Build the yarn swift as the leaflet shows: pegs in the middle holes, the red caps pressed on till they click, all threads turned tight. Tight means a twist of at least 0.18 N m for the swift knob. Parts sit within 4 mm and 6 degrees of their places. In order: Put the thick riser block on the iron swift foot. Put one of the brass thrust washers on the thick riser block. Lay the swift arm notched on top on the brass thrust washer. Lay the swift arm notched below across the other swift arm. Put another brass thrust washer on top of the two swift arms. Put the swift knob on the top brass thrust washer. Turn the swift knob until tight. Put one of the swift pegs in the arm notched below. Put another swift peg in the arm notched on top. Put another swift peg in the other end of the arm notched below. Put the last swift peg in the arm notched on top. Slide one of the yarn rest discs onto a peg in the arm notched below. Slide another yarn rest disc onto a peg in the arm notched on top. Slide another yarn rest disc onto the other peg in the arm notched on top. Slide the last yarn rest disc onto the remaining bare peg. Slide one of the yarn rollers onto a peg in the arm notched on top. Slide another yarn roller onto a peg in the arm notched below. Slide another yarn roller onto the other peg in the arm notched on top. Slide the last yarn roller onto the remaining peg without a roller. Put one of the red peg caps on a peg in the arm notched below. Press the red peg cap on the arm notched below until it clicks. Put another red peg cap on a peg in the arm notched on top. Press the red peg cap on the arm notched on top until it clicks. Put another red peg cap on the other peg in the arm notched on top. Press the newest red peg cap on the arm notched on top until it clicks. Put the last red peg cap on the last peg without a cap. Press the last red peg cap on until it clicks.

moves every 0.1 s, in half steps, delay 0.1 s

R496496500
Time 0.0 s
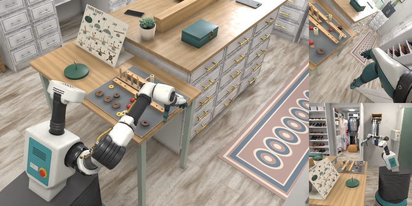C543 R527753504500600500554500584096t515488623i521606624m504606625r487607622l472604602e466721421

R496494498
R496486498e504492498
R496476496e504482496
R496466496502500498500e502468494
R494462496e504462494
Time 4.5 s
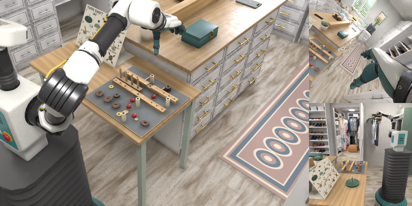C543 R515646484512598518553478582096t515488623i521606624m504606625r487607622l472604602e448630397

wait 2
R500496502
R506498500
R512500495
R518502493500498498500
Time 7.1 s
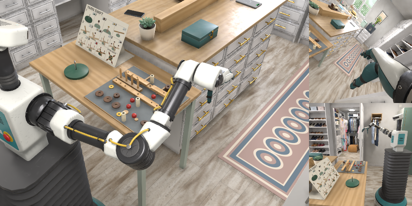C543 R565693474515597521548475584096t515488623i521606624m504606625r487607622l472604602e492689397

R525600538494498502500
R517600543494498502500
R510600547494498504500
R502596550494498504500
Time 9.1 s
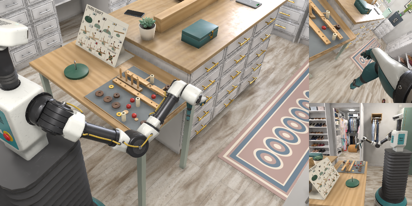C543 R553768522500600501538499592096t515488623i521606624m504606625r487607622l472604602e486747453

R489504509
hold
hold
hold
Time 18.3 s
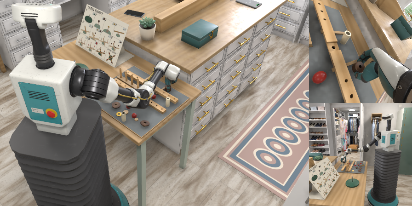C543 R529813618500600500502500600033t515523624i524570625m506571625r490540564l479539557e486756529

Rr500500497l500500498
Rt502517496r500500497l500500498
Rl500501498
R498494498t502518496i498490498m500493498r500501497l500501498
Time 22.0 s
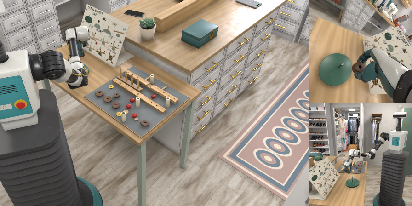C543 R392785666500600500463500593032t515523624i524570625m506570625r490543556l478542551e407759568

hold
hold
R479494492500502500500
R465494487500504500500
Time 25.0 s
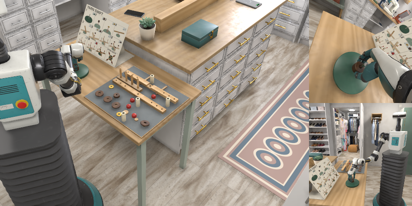C543 R380810662495600501467498594032t515523624i524570625m506570625r490543556l478542551e398766560

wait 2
Rt501511498i499493498m500496499
R498496498t499500500i500499500m500499500
R498494498t500498500i500502500m500502500
Rt500496500i500504500m500504500
Rt500491500i500510500m500510500r500499502l500499501
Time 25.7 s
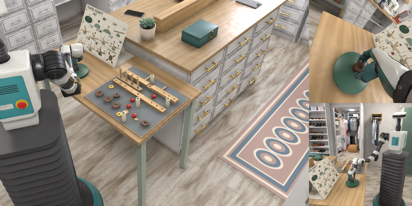C543 R380810662495600501467498594035t515521625i524571626m506571625r490543556l478542551e398766560

Rm500509500r500497503l501497503
Rt500495500m501505500r500499505l500499504
Ri500501500r500499503l500499503
Rr500501505l500501504
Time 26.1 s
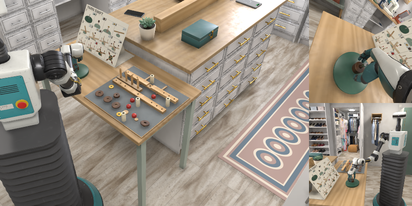C543 R380809662495600501467498594053t515513625i524580626m506581625r490541559l478539554e398766560

R500484498r500499505l501499504
R500466498r500499505l501499504
R500442498
R498422498
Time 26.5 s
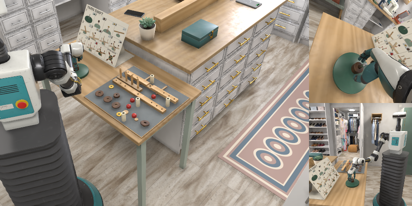C543 R380807662495600501467498594052t515513625i524580626m507580625r490540565l479539558e399766560

R500408496
R501406492
R510426477498500500500
R523458456
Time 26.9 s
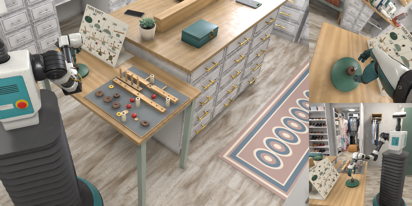C543 R380790661495600501467497594052t515513625i524580626m507580625r490540566l479539559e400764562

R530490446
R524504452
R514504471
R505502488
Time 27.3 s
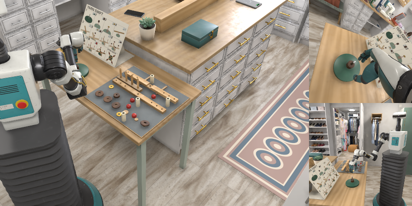C543 R385786653495600501467498595052t515513625i524580626m507580625r490540566l479539559e407768557

hold
hold
R498496498
hold
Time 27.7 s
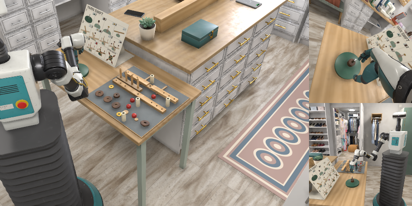C543 R386786651495600500467498595052t515513625i524580626m507580625r490540566l479539559e408768556

Rt500498500i499504500m499495498
Rt500490501i497512501m499479488
Rt500481500i495520500m499466469
Rt500479498i494519498m500470460
Rt500485497i494513497m501485467
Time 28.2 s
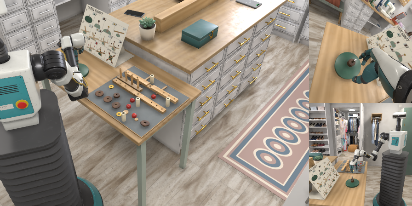C543 R386786651495600500467498595058t515503626i521593627m505558612r490540566l479539559e408768556

Rt500492498m501497480
Rm501500490
Rm500500495
hold
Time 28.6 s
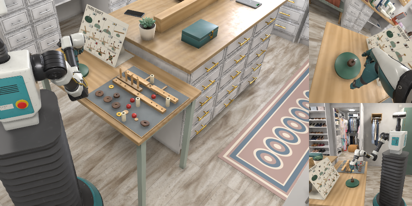C543 R386786651495600500467498595072t515488623i515606624m506544576r490540566l479539559e408768556

B496500493
B489501480
B481503465
B475504452
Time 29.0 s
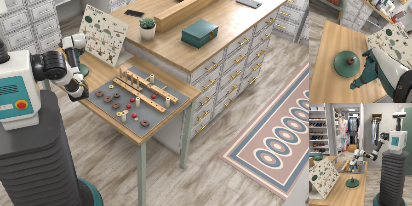C543 R390787649495600500470499595072t515488623i515606624m506544574r490540566l479539559e410768552

B469505441
B465506433
B462506429
B461506425
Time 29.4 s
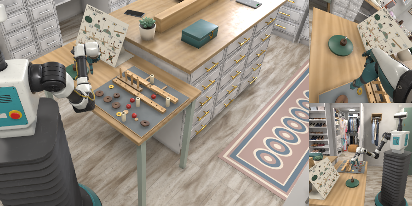C543 R417786628495600501486498599072t515488623i515606624m506544574r490540566l479539559e420768530

B462507427
B465506433
B468505440
B474504450
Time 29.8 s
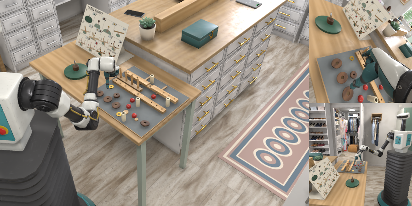C543 R446786596496600502508498600072t515488623i515606624m506544574r490540566l479539559e427768500

B480503462
B488502477
B495501491
hold
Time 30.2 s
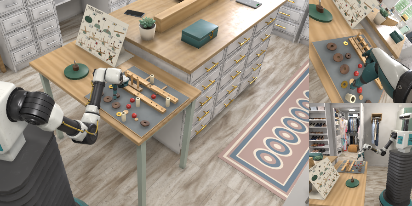C543 R458786576496600503519498598072t515488623i515606624m506544574r490540566l479539559e429768483

hold
hold
hold
hold
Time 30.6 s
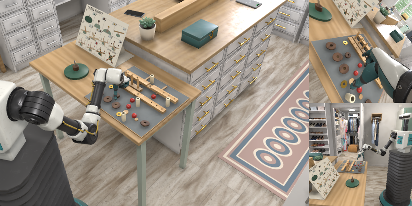C543 R459786577496600503520498598072t515488623i515606624m506544574r490540566l479539559e429768483

R497514484500500498500t500512502i500493502
R498536474t500516501i500488502
R499560460498500496500t500515499i500487501
R500570452498500496500t500510494i500488495
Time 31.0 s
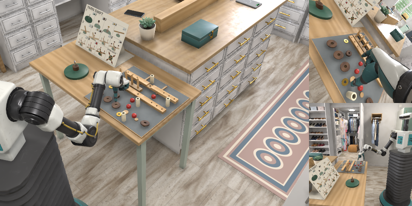C543 R459790574497600502519498598059t515497625i515599625m506544574r490540566l479539559e429770480

R498574450498498496500t501510487i500489489
R499564458498498496500t501510484i501488483
R498552474t501510488i501490487
R499536490t499506497i500494498m500500499r500500499
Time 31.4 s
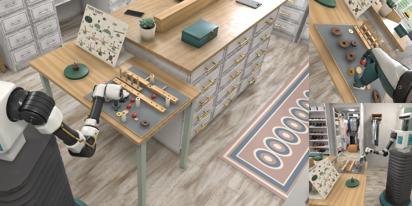C543 R459805565499600501519500598035t516513613i516581615m506544574r490540566l479539559e428774468

R498518498t500502498i500498498m501500500r499500500
Rt500505498i501494497m500500499r500500499l500500499
Rt501512495i502487492m500500497r500500497l500501498
Rt500500499i500501499m499500500r500500501l500500501
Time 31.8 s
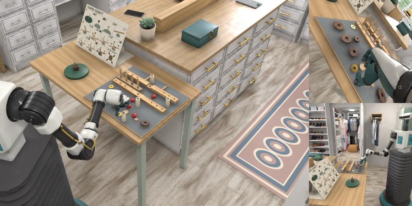C543 R459810563500600500519500598025t516519607i516574608m507544574r490540566l479539559e427774466

Ri499505502m500500501r500500501l500500501
Rr500500502
Rt500497501
Ri500501500
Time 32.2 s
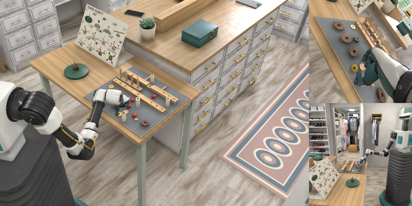C543 R459810563500600500519500598024t516520606i516574608m506544574r490540566l478539559e427774466

hold
hold
hold
R498498502
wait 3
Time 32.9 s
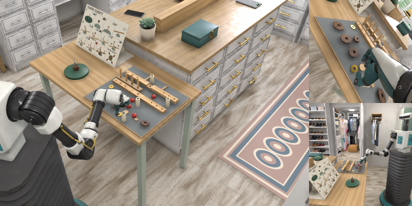C543 R459810564500600500519500598026t516519607i516575608m506544574r490540566l478539559e427774467

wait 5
R500514498500500498500
R500532498
R498542498
R498538500500502500500
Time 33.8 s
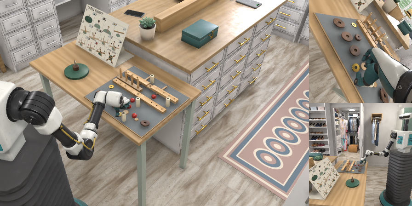C543 R459815563500600500519500598026t516519607i516575608m506544574r490540566l478539559e426775466

R500530500
R500522498
R498512498
hold
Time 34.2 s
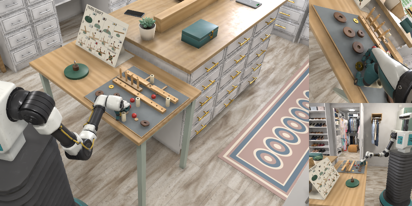C543 R460821564500600500519500598026t516519607i516575607m506544574r490540566l478539559e424775467

hold
R498502498t501505500i501495501
hold
hold
Ri500495500
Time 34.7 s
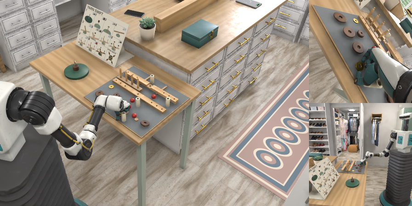C543 R460821564500600501519499598021t517522606i517572607m506544574r490540566l478539559e424775466

Ri500495500
Rt500502500
Rt500503500i500496500
Rt500499500i500499500
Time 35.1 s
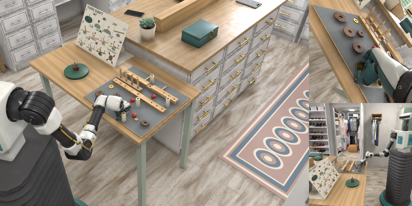C543 R460821564500600500519500598016t517524606i517567607m506544574r490540566l478539559e424775466

Rt500502499i500498499m500500498r500500498l501500499
Ri500497499m500500497r500500497l501500497
Rt500504499m500500497
Rt500503500i500496500m500500497r500500497l501500497
Rm500500497r500500497l501500497
Rm500500497
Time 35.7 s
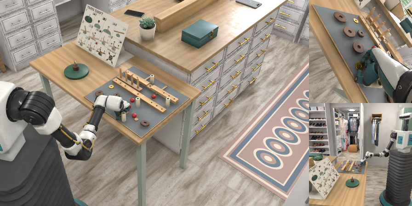C543 R460821563500600500519500598015t517525606i517567607m506544570r490540563l479539557e424775466

Rm500500497r500500497l500501498
R498500498
R498494498m500500497r500501498l500501499
R498484500
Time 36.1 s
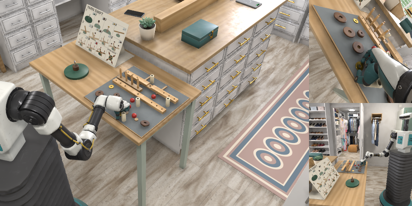C543 R460821563500600500519499598015t517525606i517567608m506544567r490540559l479540554e424775466

R498472500
R498462504i501496498m500501499r500501499l500501499
R494450523500506500500
R489440545500514500500
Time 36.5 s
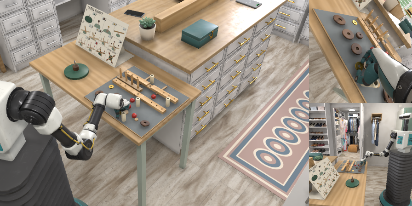C543 R459817564500600500519500598015t517525607i517567608m506544565r490541559l479540553e425775467

R485442571500520500500r499501499
R484452583500524500500
R484462575500520500500
R488474551500514498500
